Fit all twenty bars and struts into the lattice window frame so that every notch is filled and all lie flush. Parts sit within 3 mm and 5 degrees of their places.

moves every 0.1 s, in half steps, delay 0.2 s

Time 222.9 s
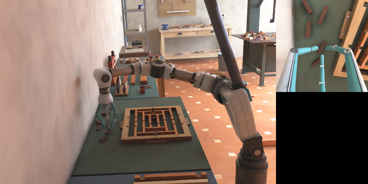C517 R448668626500600500594500466033t500477699i519512699m480512699e525597673

hold
R504502497500498500500
hold
hold
hold
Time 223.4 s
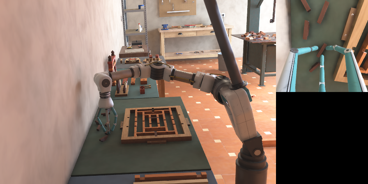C517 R448673626500600500594500466033t500477700i519512699m480512699e525599673

Rt500506500i496497500m505497500
Rt500512500i491494500m509494500
Rt500513500i490494500m510494500
Rt500503499i497498499m503498499
Rt500510496i489493495m512493495
Rt500519491i480486489m521486489
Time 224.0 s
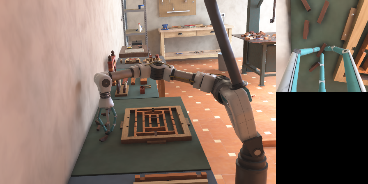C517 R448673626500600500594500467017t500486700i513508700m487508700e525599673

Rt500523490i476484488m524484488
Rt500523490i482485490m517485490
Rt500524491i482484491m517483491
Rt500523492i483483491
R503488499i483482491m517482491
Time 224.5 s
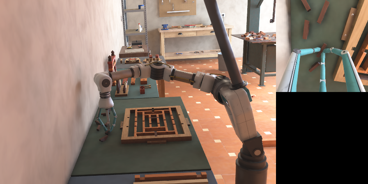C517 R448673626500600500594500467006t500488698i505507696m496507696e525599673

R503470499
R506446501500502500500
R513424500500506500500i484482490m515482490
R532422503500516500500
R556436509500528500500
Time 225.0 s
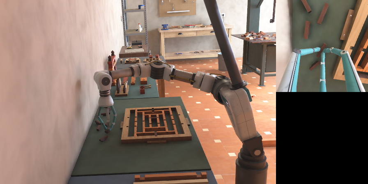C517 R448667627500600500594500466006t500487699i505506697m496506697e526596673

R576458514502540501500t500524490i485481490m515481490
R588478518502546501500
R590490517503548499500m514481490e542478564
R593496516501548498500
R593496516501548498500i486481491m513481491
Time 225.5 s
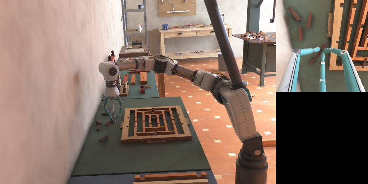C517 R459658629499600501586501448006t500486699i505505697m496506697e532590682

R593498516501548498500
R593498516501548498500
R591498515501548498500t500525490i487481491m512481491
R593498516503548499500
R591498515502548501500e547490549
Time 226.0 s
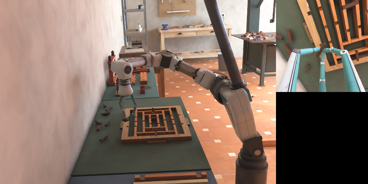C517 R480657633499600502560502420005t500486699i504505697m496505697e543585697

R593498516502548501500i488481492m511480492
R591496515502548501500
R590500517501546498500
R587502515501546498500t500525491i480486489m520486489
R580506514500542500500
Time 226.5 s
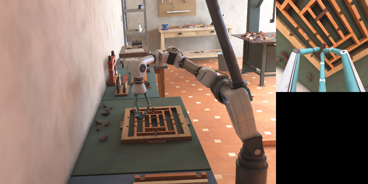C517 R497657636499600503533503405005t500486699i504505697m496505697e552583705

R572512512502536501500
R554522508502528501500
R536530505501518498500e516508517
R520526501501510498500e505508507
R511516501
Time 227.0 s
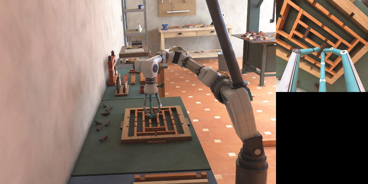C517 R513660640499600504503504400005t500487699i504506697m496506697e560584713

R505506498500502500500
hold
hold
hold
hold
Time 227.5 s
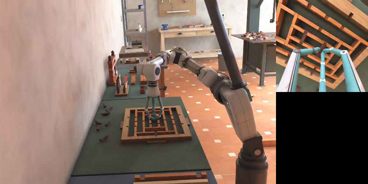C517 R515663640500600504500504400005t500487699i504506697m496506697e560585714

hold
R503500495501500507500
R504502493500500513500
R505508491501500516500
R504512493
R503514495501500507500
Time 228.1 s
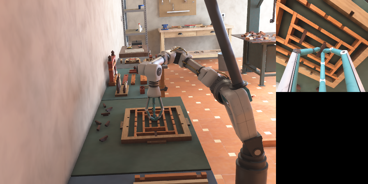C517 R515664640494600504499504400005t500487699i504506697m496506697e561585714

R502512496
R505506498
R506502496
R505504498
R504508497
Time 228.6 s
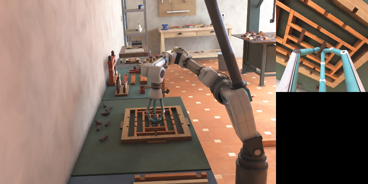C517 R515667639491600504499504400005t500487699i504506697m496506697e561585715

R501510498
R498508499499500497500
R497506501
R499502502
R500500504
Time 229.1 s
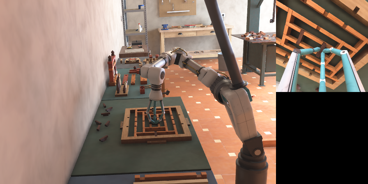C517 R515669639492600504499504400006t500487699i504506697m496506697e561586715

hold
R502500501501504498500
R503502499500506496500
R504502497501502494500
R503500495500496496500
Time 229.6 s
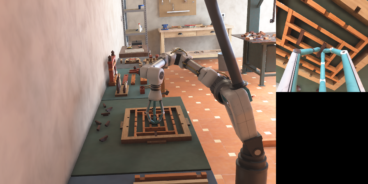C517 R515669640494600504498504400006t500487699i504506697m496506697e561587715

R503498495501492498500
R501498494501490498500
R500500496500494496500
R497502496499500493500
R498506499499504493500
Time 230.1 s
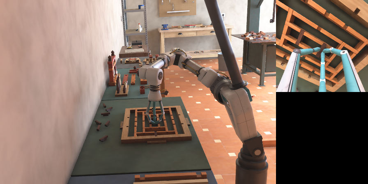C517 R515670640496600504502504400006t500487699i504506697m496506697e560587715

R498508499500504496500
R500506500501504498500
hold
hold
hold
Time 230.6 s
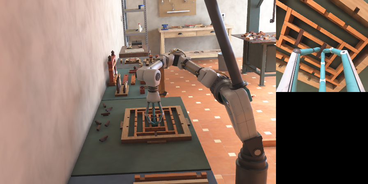C517 R515671640500600504500504400006t500487699i504506697m496506697e558588714

Rt500517494i488489494m513489494
Rt500513496i493492496m507492496
R502498496t500510497i497494498m503494498
R502498492t500507498i499496499m501496499
R501496494491500500500t500506499i501497500m499497500
R501494498478500500500t500505499i502498500m498498500e534528535
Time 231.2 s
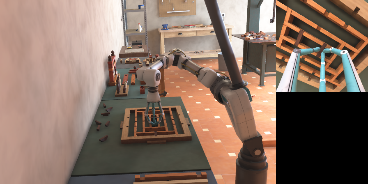C517 R515671640500600504499504400007t500486699i505506697m495506697e558588714

R502494505464500500500t500505499i503498501m497498501
R502494510457500501500t500505499i503499501m497499501
R502496510453500501500t500504499i503500501m497499501
R502496510453500501500i503499501
R502496510462500501500m497499500
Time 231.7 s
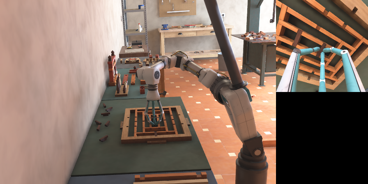C517 R515671639500599484499484401011t500485700i508507698m493507698e568597724

R502496505477500502500t500504499i502499500
hold
Rm499499500
hold
Ri501500500
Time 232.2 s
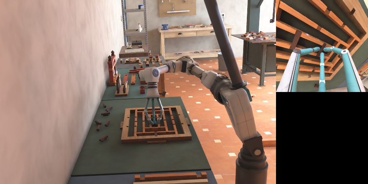C517 R515670640499593465500464407014t500485700i510507699m490507699e577604729

Rt500503499
R501496498t500501499i502501500m498501500
R503494499t500497500i505502501m494503501
R502494501t500495500i507503501m492504501
R502490501t500494500i506503501
R502476501
R498460499500498500500t500499499m497501500
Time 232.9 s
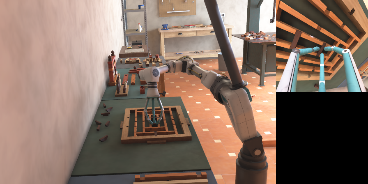C517 R515670640499593464500464407024t500481700i516509699m485510699e577604730

R483446503503490504500e488478492
R461442505505480507500e473470482
R439454509511470510500e454466472
R424472513512462513500e445472467
R416488515513456514500
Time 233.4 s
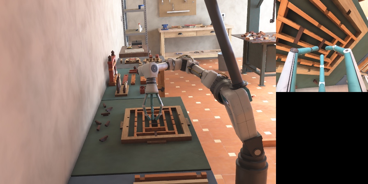C517 R511661641500594466507466406030t500479699i518511700m481511699e573599727

R411494515513454514500
R411496515515454514500
R411496515513454514500
R413496516513454514500m501500500
R412496518514454512500
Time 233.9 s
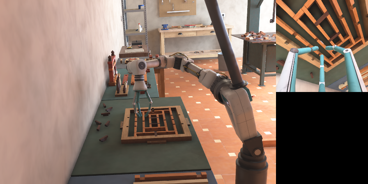C517 R493659645501597475539476411030t500479699i518511700m481511699e560595718

R413496516514452512500e441490448
R411496515515452510500t500500501e440492442
R411498515513452509500e441490439
R411498515513454509500e440500438
R411496515514452507500e441502432
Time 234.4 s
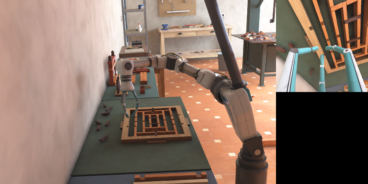C517 R474659649501599484568488428030t500479699i518511700m482511699e548593707

R413498516514452507500e438506428
R413498516515452505500
R418500516513456505500
R426508514512460504500
R438518511512466504500
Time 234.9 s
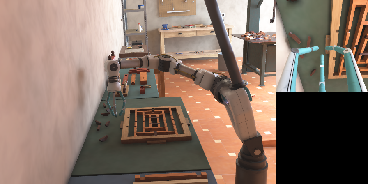C517 R455659654501600494589496454030t500479700i518511700m482511699e536593692

R456526507508474502500
R474530502505484503500
R488522501
hold
hold
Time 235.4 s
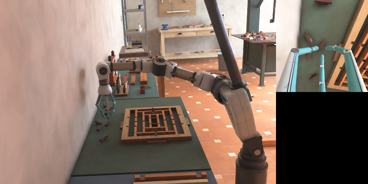C517 R444664656501600499596499473030t500479700i518511700m482511699e530597683

hold
R505514498t500498500i502501500m498500501
R505530498m498500501
R505540498m499500500
R504538500
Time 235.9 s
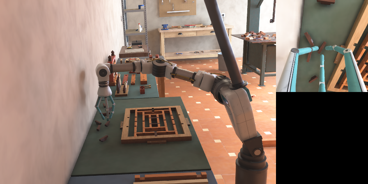C517 R443665656500600500596500474030t500478700i519511700m481511699e530597683

R503524499
hold
R504502497
hold
R504498497
